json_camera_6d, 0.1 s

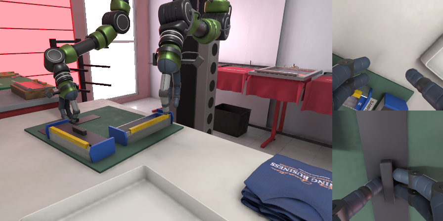R -378 33 898, -1 95 31, -79 -20 58, 12, tips 0 -15 146, 12 15 146, -12 14 147. L 8 -16 597, -1 95 31, -24 30 -92, 46, tips 0 32 146, 12 -30 147, -12 -31 147. Base. Camera 341, 1 -95 -31
{"right": {"position": [-0.378, 0.033, 0.898], "rotation": [-0.611, 0.237, -0.755, -0.792, -0.198, 0.578], "gripper": 0.012, "thumb": [0.000, -0.015, 0.146], "index": [0.012, 0.015, 0.146], "middle": [-0.012, 0.014, 0.147]}, "left": {"position": [0.008, -0.016, 0.597], "rotation": [0.970, 0.082, -0.230, -0.244, 0.300, -0.922], "gripper": 0.046, "thumb": [0.000, 0.032, 0.146], "index": [0.012, -0.030, 0.147], "middle": [-0.012, -0.031, 0.147]}, "base": [0.000, 0.000, 0.000]}

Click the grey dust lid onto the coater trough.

{"right": {"position": [-0.378, 0.033, 0.898], "rotation": [-0.611, 0.237, -0.755, -0.791, -0.198, 0.578], "gripper": 0.000, "thumb": [0.000, -0.015, 0.145], "index": [0.012, 0.010, 0.146], "middle": [-0.012, 0.015, 0.147]}, "left": {"position": [0.007, -0.016, 0.597], "rotation": [0.970, 0.083, -0.230, -0.244, 0.300, -0.922], "gripper": 0.046, "thumb": [0.000, 0.032, 0.146], "index": [0.012, -0.030, 0.147], "middle": [-0.012, -0.031, 0.147]}, "base": [0.000, 0.000, 0.000]}
